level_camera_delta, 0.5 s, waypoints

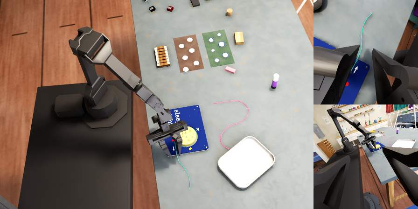R -142 1136 257, 9 8 99, 100 3 -9, 66. L -73 1311 620, 23 79 -56, -92 0 -39, 26. Camera 2197, -9 84 54, 99 11 0

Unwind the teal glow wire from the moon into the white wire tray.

R500500500 L507534492497501498491
